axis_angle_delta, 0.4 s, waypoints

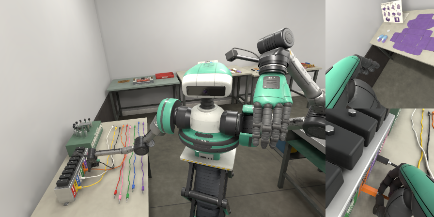R 151 -807 845, 26 -21 -94, -86 -49 -12, 0, tips 17 38 106, 19 54 108, 7 45 63, -11 43 56, -22 42 51. L 407 222 1500, 0 0 -100, -100 0 0, 96, tips 15 12 123, 21 -106 124, 4 -106 125, -13 -107 122, -28 -104 102. Base. Camera 887 200 1766, -81 -42 -40, -42 90 -9

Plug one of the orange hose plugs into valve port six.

right position: -0.2 0.2 0.0; gripper: 0.8; thumb: 0.1 -0.8 0.0; index: -0.1 1.0 -0.1; middle: -0.1 -0.2 1.0; ring: 0.1 -0.2 0.9; little: 0.1 -0.2 0.9
left position: -0.1 0.1 0.0
base: 0.0 0.0 0.0
